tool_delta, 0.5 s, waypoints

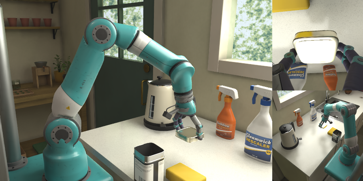R 181 353 797, 21 97 14, -57 1 82, 75, tips 0 -47 123, 10 43 123, -10 43 123. Camera 477, 0 25 97, 100 0 0

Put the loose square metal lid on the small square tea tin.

R623483436502500505485t500533496i500473497m500473497
